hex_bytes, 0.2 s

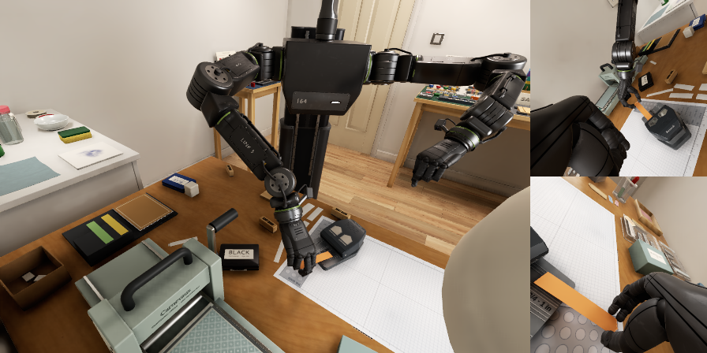R 102 485 394, 0 100 0, 44 0 -90, 19, tips 13 23 105, 20 54 105, 6 54 105, -8 34 54, -17 33 49. L 374 316 502, -17 98 -8, 89 19 41, 0, tips 18 -37 67, 15 -41 105, 5 -37 63, -9 -34 55, -19 -32 50. Base. Camera 520, 2 53 85, 100 -4 0

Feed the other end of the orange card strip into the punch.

8127FE87A800800800F45800800800800800800800800800800800800800800800800800800800800800FFF800800800800800800800800800800800800800800800800800800
